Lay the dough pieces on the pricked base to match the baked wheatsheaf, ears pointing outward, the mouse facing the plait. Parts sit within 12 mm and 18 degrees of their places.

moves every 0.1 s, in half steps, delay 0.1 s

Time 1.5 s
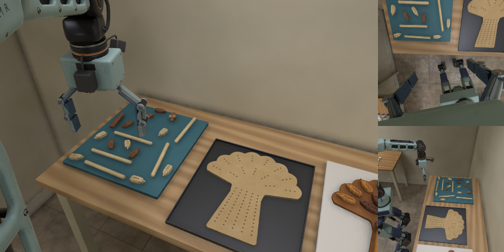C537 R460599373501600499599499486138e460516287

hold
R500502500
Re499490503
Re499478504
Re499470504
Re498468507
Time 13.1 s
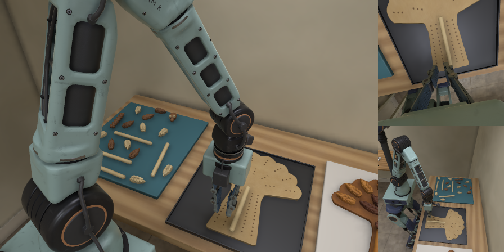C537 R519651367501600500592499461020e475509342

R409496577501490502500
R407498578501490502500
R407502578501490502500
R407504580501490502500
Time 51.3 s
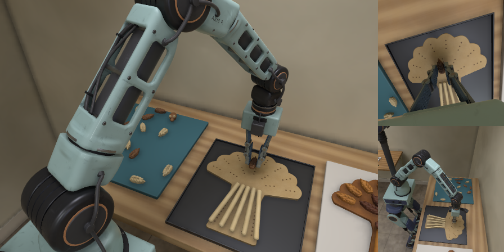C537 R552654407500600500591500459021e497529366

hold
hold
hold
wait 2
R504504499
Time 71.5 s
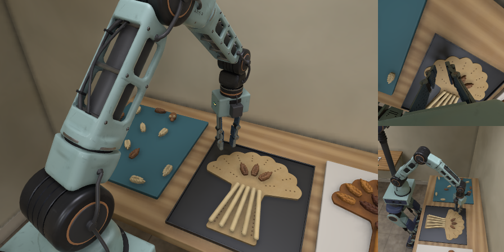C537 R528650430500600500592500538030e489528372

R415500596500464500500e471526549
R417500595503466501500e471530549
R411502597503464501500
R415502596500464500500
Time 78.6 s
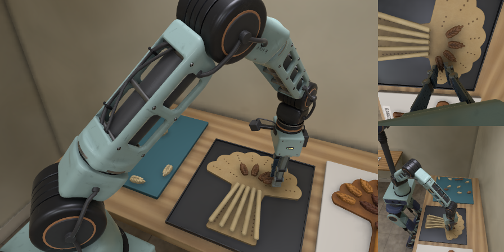C537 R565658392500600500508500600021e514532347

R500520500
R501512502500500500503
R501504502
hold
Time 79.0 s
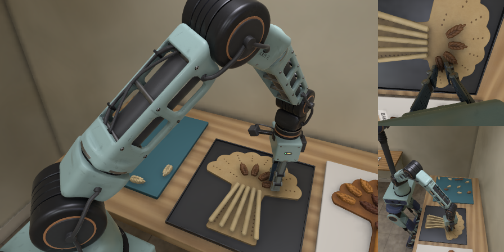C537 R565661392500600500508500600024e515533348

hold
R500484500
R500468500
R494460502500502500500
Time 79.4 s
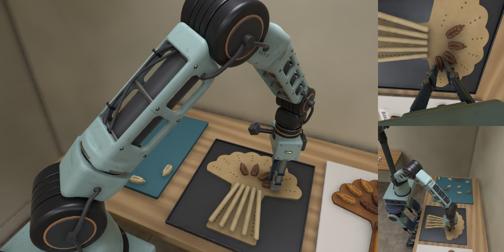C537 R565658392500600500508500600024e514532347

R485462505500504500506
R462470513500516500500
R437484520501530502500
R411490531501544502500e444468526
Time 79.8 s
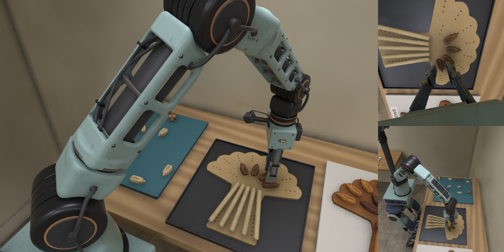C537 R557652395500600500520500598030e507526348

R392492536499556503500
R384496539498562501500
R384500539498566501500
R384500539501568502500
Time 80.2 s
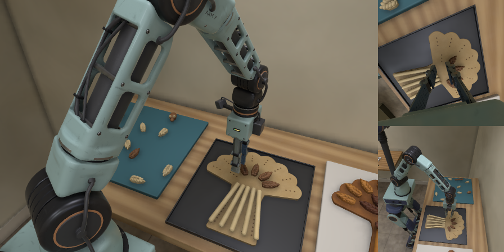C537 R532651404500600500561500579030e492519355

R386500538501568502500
R384500539501570502500
R387500540499568503500
R384502539499568503500
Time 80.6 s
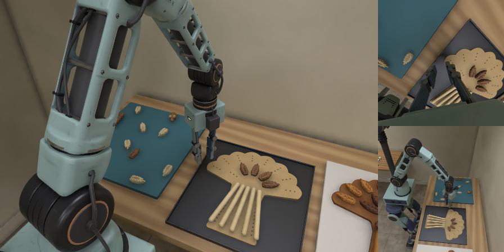C537 R507650413500600500592500538030e478516360

R386502538501568502500
R386502538501568502500
R384504539501568502500
R384506539501566502500
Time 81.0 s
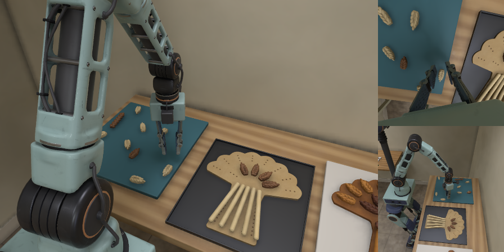C537 R482651421501600500599499488030e465516364

R390504537501560502500
R405502532501550502500
R428502524501538502500
R459500515501522502500
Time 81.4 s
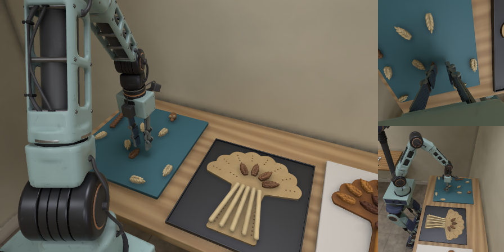C537 R462652428501600500588499452030e454518368

R481500507501510502500
R494500502
hold
hold
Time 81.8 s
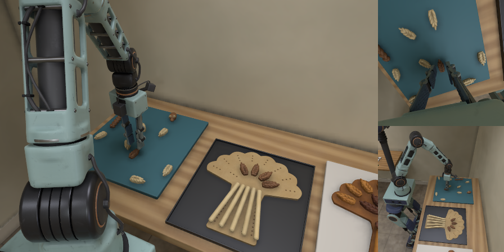C537 R459652429500600500585500448030e453518369

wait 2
R498514501500498500500
R496528499
R496536501500498500500
R498532501
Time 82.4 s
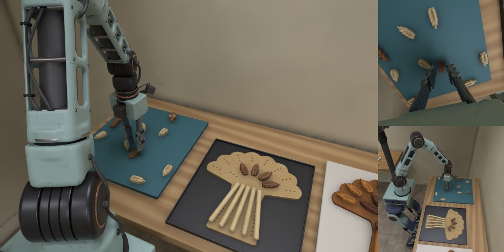C537 R459656429500600500586500449030e453520372

R500522500
R500512500
hold
hold
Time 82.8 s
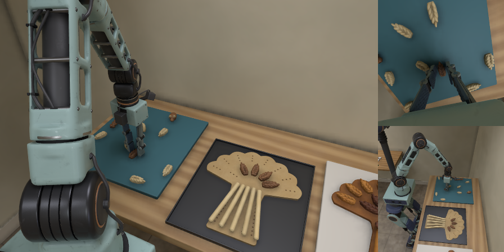C537 R459660429500600500586500449030e453521374

hold
R500500500500500500491
hold
hold
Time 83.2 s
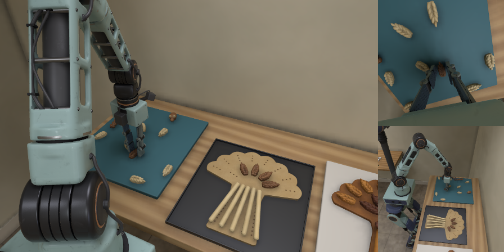C537 R459660429500600500586500449022e453521374

hold
R500490500
R500476500
R504464499
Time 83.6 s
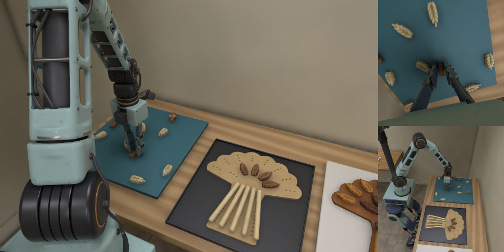C537 R459658429500600500586500449021e453520373

R508462497500498500500
R525468493500492500500
R548480485498480501500
R573490478500468500500
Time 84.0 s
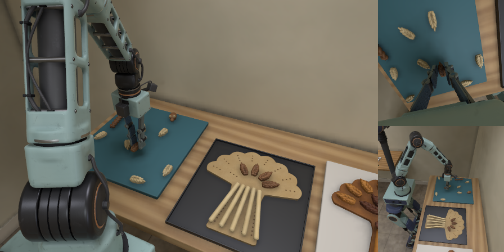C537 R464651428500600500590500456021e456517368

R594494473500456500500
R608496468499448498500
R608500468499444498500
R609500467499442498500
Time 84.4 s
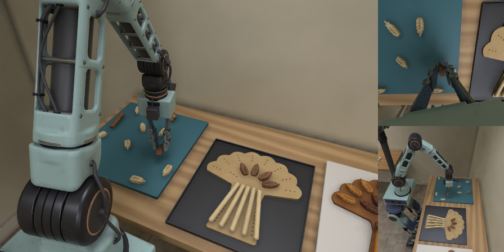C537 R486650421500600500600500492021e468516364

R609500467499442498500
R609502467499440498500
R608508468500440500500
R608512468500442500500
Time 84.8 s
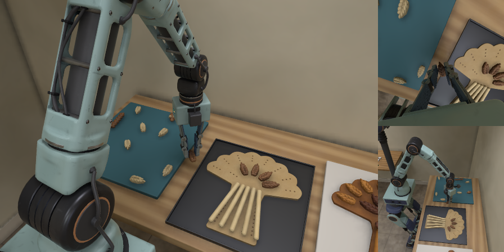C537 R510651413499600500593501536021e481517360

R609514467501446497500
R599512469501452497500
R579508476501462497500
R554504485499474498500
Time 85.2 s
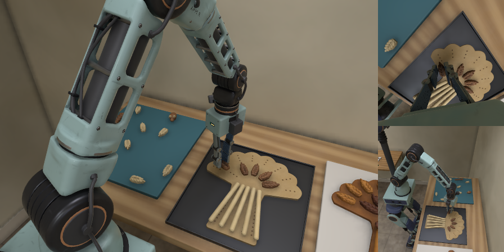C537 R531654407499600500575500566021e493521357

R529502492499486498500
R512500498
hold
hold
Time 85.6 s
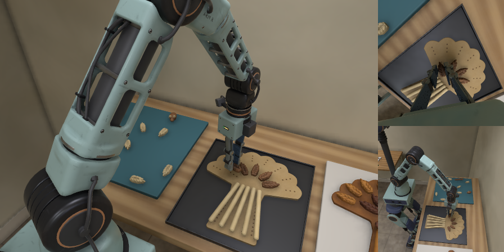C537 R535654406500600500570500571021e495522357

R500500500
hold
R500500500500498500500
hold
R500500500500500500500
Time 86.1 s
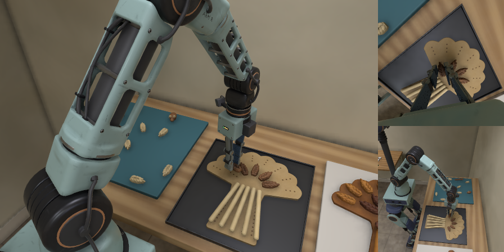C537 R535654406500600500570500572021e495522357

hold
R500506500
R502518499500498500500
R502528499
R501530502
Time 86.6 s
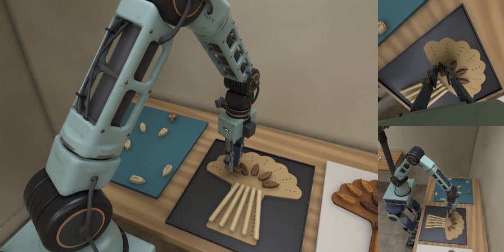C537 R535656406500600500569500572021e496523358

R501524502
R501516502
R503508501500500500503
hold
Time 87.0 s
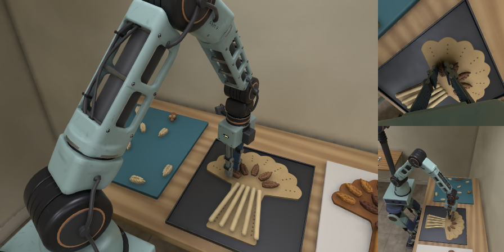C537 R535661406500600500569500572021e499526360

hold
hold
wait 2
R500484500
R498468501
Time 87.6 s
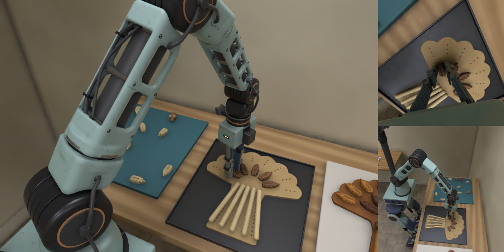C537 R536661406500600500569500572024e498525359

R493460498
R484462497500498500506
R460472495500494500500
R433482492500490500500
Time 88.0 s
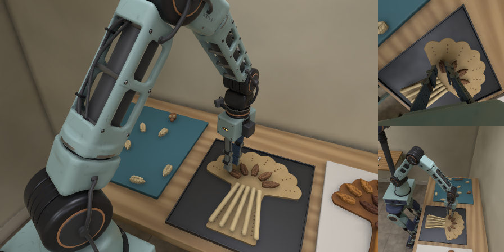C537 R533653406500600500568500573027e493520356

R407490490500486500500
R389492486500482500500
R380496485498478501500
R380500485498478501500
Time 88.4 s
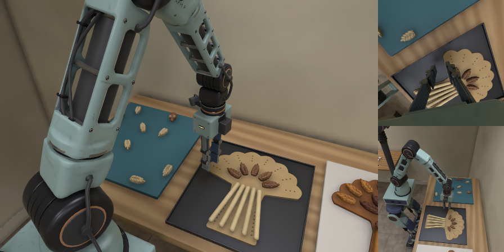C537 R512650403501600501559499580030e481514352

R380502485499478503500
R380502485499478503500
R380506485501478502500
R383508486501480502500
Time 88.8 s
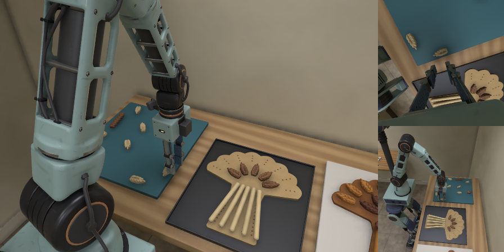C537 R485651400501600500545500589030e471510349

R402506488499484503500
R427504492499488503500
R456502496499492503500
R478500497
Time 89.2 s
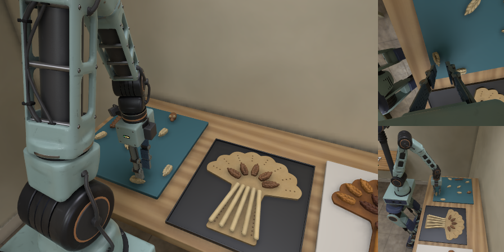C537 R466652398500600500534500594030e465509348

hold
hold
hold
hold
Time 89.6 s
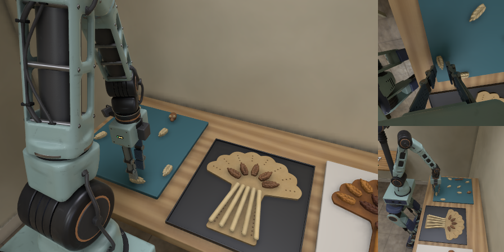C537 R465652398500600500534500594030e465509348

hold
R496516501
R494530502500498500500
R496534501
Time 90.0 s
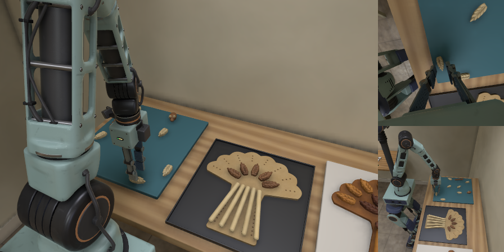C537 R464655398500600500533501594030e466511352

R499532498
R500522500
R501512502
hold
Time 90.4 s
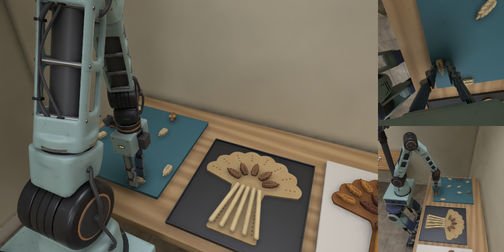C537 R464660398500600500533501594030e468513357

hold
hold
R500500500502500499490
hold
hold
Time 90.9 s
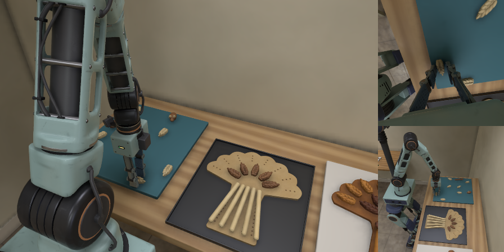C537 R464661398500600500533500594023e467513357

hold
R500492500
R500476500
R502464499
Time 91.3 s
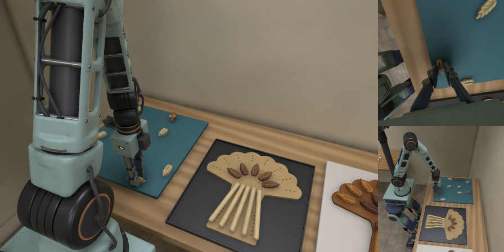C537 R464660398500600500533500594021e467512356

R510460499
R527468499
R554480496498498501500
R581490495
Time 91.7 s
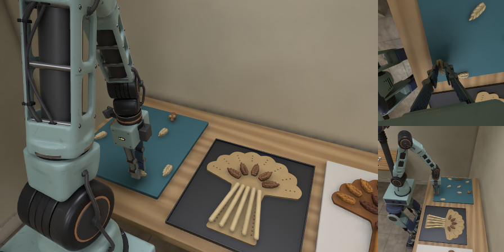C537 R467652398500600501533499594020e466509348

R605494492500496500500
R620496491
R624500490499496498500
R622500491499494498500
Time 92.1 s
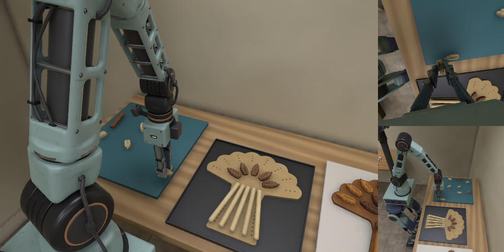C537 R491650396499600500531500595020e476510346

R622500491499494498500
R622500491501494497500
R622500491e549520506
R623502493499496498500
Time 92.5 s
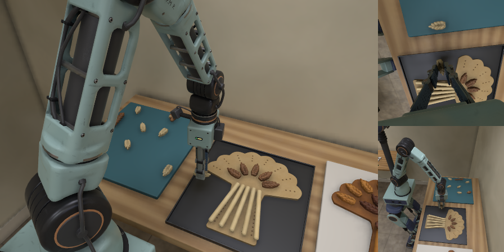C537 R518650393499600500526500596020e488514346

R622504491499494498500
R624508490
R624510490501496497500
R621510493501494497500
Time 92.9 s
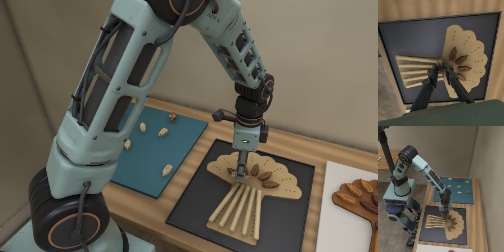C537 R545652391499600500523500597020e502522347

R623510493
R608508493499496498500
R587506494
R558502496501498497500
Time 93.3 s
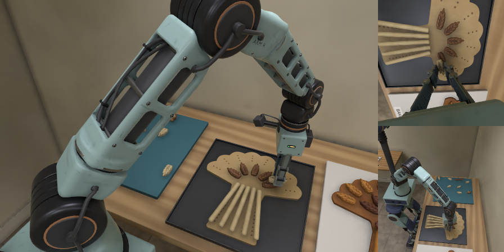C537 R570654389498600500519501598020e515533347

R531500497
R513500500
R503500501
hold
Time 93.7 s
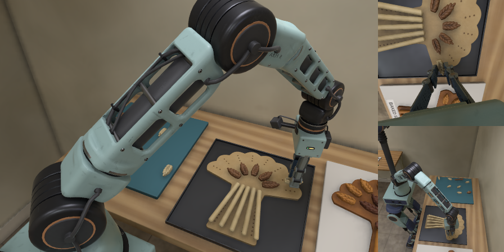C537 R577654389499600500519500598020e517535347

R498498501499500498500
R500500500
hold
hold
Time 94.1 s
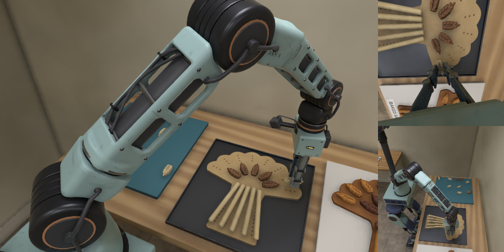C537 R577654389500600500519500598020e517534347

hold
R497504497
R494508494500502500500
R496514495
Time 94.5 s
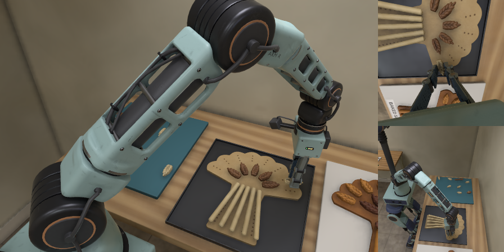C537 R576655388500600500519500598020e517534347

R499520498
R500526500
R500526500
R500520500
